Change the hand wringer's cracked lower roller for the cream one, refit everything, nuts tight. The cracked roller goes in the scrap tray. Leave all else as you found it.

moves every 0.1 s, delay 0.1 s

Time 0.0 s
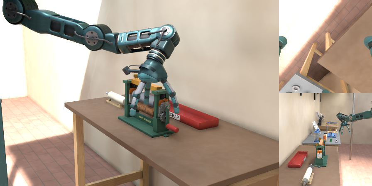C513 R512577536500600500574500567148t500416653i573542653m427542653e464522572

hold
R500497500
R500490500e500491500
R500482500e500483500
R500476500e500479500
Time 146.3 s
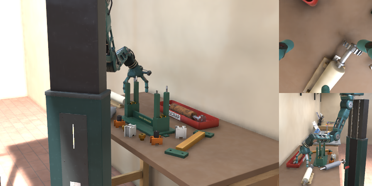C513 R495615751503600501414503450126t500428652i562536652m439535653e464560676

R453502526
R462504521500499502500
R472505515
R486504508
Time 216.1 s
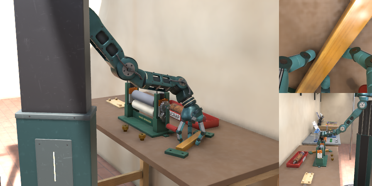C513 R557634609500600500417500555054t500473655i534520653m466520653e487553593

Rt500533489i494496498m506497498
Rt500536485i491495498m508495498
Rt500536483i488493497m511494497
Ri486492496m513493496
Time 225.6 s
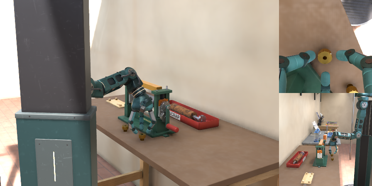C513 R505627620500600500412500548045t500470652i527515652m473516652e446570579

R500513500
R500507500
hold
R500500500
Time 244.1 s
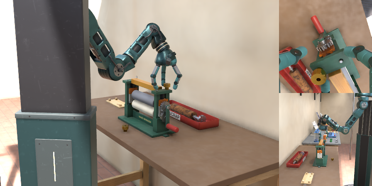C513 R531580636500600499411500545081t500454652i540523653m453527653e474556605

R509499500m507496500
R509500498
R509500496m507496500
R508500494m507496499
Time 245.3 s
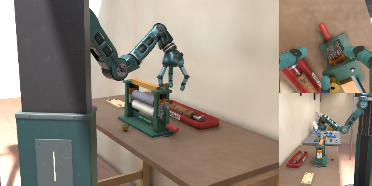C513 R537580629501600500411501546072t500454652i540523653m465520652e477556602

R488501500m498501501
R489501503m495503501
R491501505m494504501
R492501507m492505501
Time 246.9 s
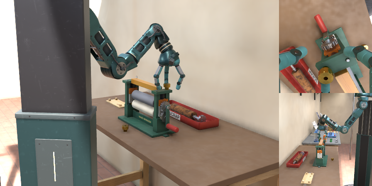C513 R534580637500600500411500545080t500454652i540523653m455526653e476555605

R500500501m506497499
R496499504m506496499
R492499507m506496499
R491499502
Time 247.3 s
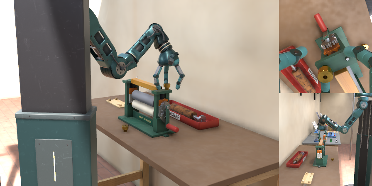C513 R533580638500600500411500546077t500454652i540523653m458524652e475555606

R493500496m501500500
R501500492m498501500
R508500491
R513500494
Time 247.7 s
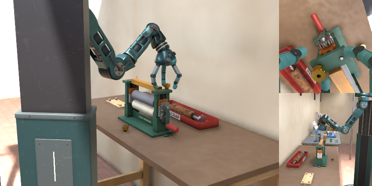C513 R531580637500600500411500545076t500454652i540523653m460523652e474556605

R516500496m504498500
R516500494
R514500492m509495500
R510500490m510494500
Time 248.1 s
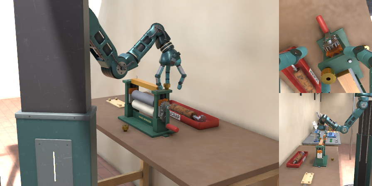C513 R536580635500600500411500545081t500454652i540523653m453527652e477554605

R507500491m511494500
R507500501m511494499
R507500513
R499500521m499500500
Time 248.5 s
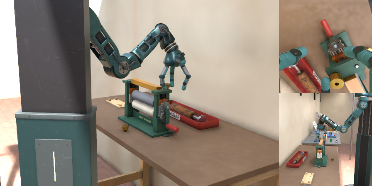C513 R540580633500600500411500546074t500454652i540523653m463522652e479553604

R487501521m496502500
R477500513m495503501
R473499503
R480499492m498501500
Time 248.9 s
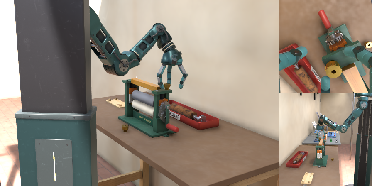C513 R536580641500600499411500546074t500454652i540523653m462522652e477552608

R491500486
R502501486
R509501490
R513500495
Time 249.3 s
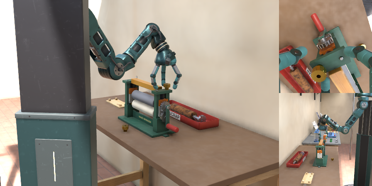C513 R531580637500600500411500546077t500454652i540523653m459524652e474556605

R515500497
R516500495m507496500
R515500492m509495500
R511499490m511494499
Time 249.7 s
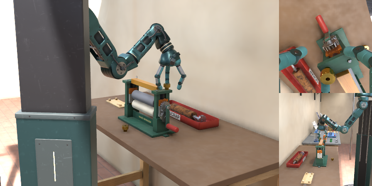C513 R536580636500600500411500545081t500454652i540523653m453527653e477554605

R507499491m511493499
R507500501m511494499
R507500513m507496499
R499500521m499501500
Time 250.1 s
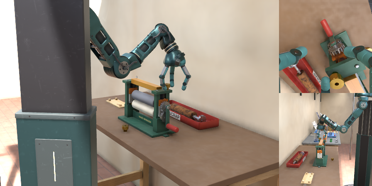C513 R540580633500600500411500546073t500454652i540523653m463521652e479553604

R487500521m496503501
R477500513m495503501
R473500503
R480500492m498501500
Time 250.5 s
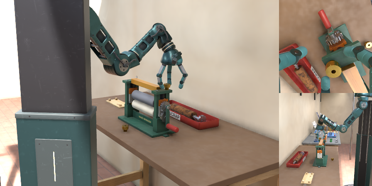C513 R536580641500600499411500546075t500454652i540523653m462522653e477552608

R491499486
R502500487
R509501490
R513500495
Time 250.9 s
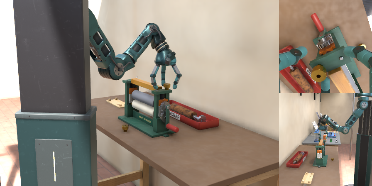C513 R531580637500600500411500546076t500454652i540523653m459523653e474556605

R516500497
R517500495m507496499
R515500492m510494499
R510500490m510494499
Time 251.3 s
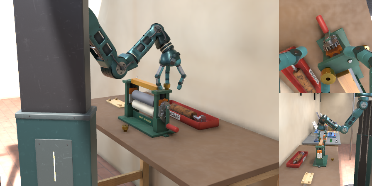C513 R536580636500600500411500545081t500454652i540523653m453527653e477554605

R507500491m511493499
R506499502m509495499
R507499513
R499500520m498501501
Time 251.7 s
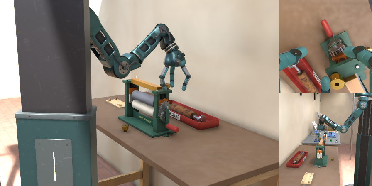C513 R540580633500600500411500546073t500454652i540523653m463521652e479553604

R490501521m495503501
R490500514
hold
hold
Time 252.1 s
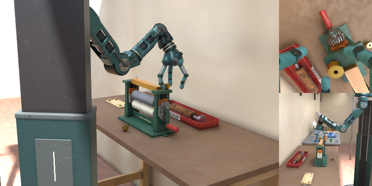C513 R538580641500600499411500546075t500454652i540523653m461522652e479551608

R500500499
hold
hold
hold
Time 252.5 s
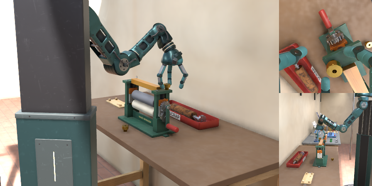C513 R538580641500600500411500546076t500454652i540523653m460523652e479552608

R500500500
R500500500
hold
hold
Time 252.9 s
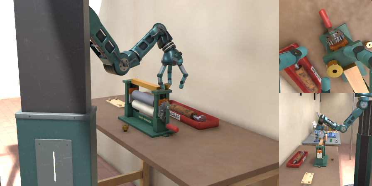C513 R538580641500600500411500546076t500454652i540523653m460523652e479551608

R493500505t500505500i496497500m504498500
R487500510500497500500
R488500509500483500500t500505500m504497500
R492500506500469501500t500505500i496497500m504497500
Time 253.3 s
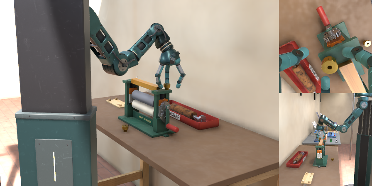C513 R535580644500600500409500541068t500458652i537521653m463521653e477552609

R496500502500462501500t500505500i495497500m504497500
R500500500501461500500t500505500m504497500
R501500499501461500500t500505500i495497500m504497500
R500500500500464500500t500505500i495497500m504497500
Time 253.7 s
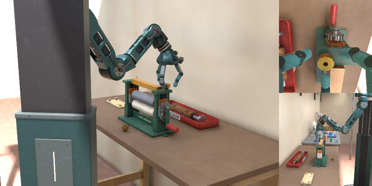C513 R533580645500600500401500486058t500463652i532519653m468519653e474556605

R500500500500477500500t500505500m504497500
Rt500505500i495497500m504498500
Rt500505500i495497500m504498500
Rt500505500m504498500
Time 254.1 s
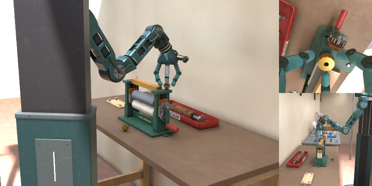C513 R533580645500600500409500459046t500469652i527516653m472516652e475557601

Rt500505500i495497500m504498500
Rt500505500i495497500m504498500
Rt500505500m504498500
Rt500505500i495497500m504498500
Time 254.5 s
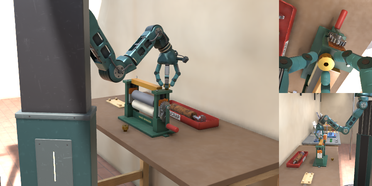C513 R533580645500600500408500460035t500475652i522512653m475514652e475557601

Rt500505500i495497500m504498500
Rt500505500i495497500m504498500
Rt500501500i500500499m504498500
Rm504498500
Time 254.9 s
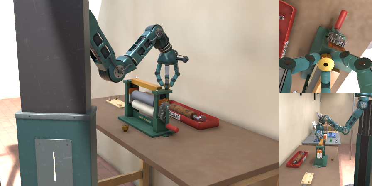C513 R533580644500600500408500460027t500480653i519511654m479512652e475557601

R499500501500501500500t500499499m504498500
R500500500500508500500t500509496i489493495m509495496
R500500500500517500500t500526486i468482479m528484481
R500500500500521500500t500535478i460476467m538478468
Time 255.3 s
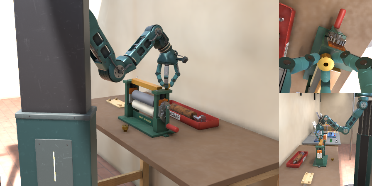C513 R533580645499600500405499468024t500480652i518511652m482510652e474557602

R500500500500521500500
R500499500500521500500
R499499500500521500500t500532479m536479470
R499499500500521500500
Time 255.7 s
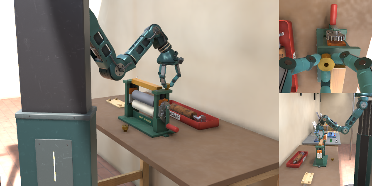C513 R533580645499600500400499499021t500482651i518510652m484509651e474556604

R499499500499521500500t500534478i460476465m537478467
R499499500499521500500t500537473i456474458m541476460
R499499500500521500500t500534478i460476465m537478467
R499499500500521500500t500537473i456474458m541477460
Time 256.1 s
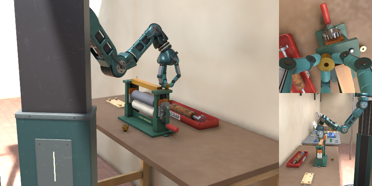C513 R534580645500600500405500531021t500482651i518510651m484509651e476554608

R499499500500521500500t500540469i454473451m543475454
R499499500500521500500t500541467i452472448m545474451
R498499500500519500500
R498499500500512500500
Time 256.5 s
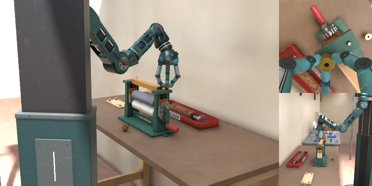C513 R534581644500600500419500559020t500483651i518510651m485509651e478551611

hold
hold
R499499500500500500500 B500500500
hold
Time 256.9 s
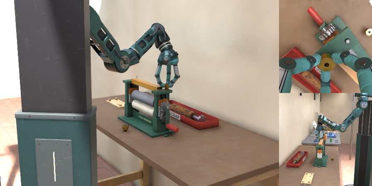C513 R534581644500600500424500565020t500483651i518510651m485509651e478549612

hold
hold
R499500500500500500500
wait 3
Rt501538471i453472452m543476455
Rt500521489i472483482m525486483
Rt500499500i499500500m501500500
Ri501500500m499500500
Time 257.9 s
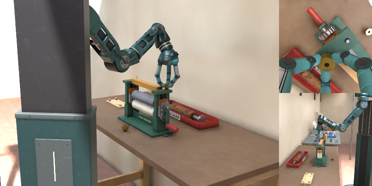C513 R534580644499600500424500565021t500483651i518511652m484509651e479549612

Rt500499500
Rt500499499i501500499m499500499
Rt500498500i502501500m498501500
Rt500497499i503502500m497502500
Rt500497499
Rt500498500i501500500
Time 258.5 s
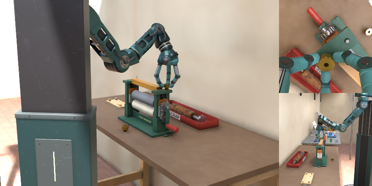C513 R534581644500600500424500565029t500479651i521512652m481511651e479549612

Rt500498501m498501501
R500499500500486500500t500497501i500500501m498501501
R499499501500466500500t500497501m498501501
R499499500500454500500i501500500
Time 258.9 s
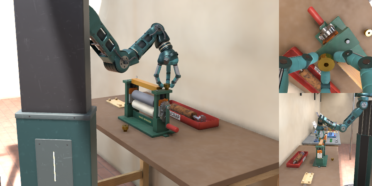C513 R534581645499600500419500559033t500476651i523513652m479512652e478550612

R499499499501451500500
R499499499501451500500
R500500499500451500500m499501500
R501500500500464499500
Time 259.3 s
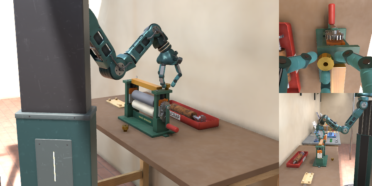C513 R533580645499600500400499491036t500474652i523513652m478513652e474556604

R501500500501484500500
hold
R499500500500500500500
hold
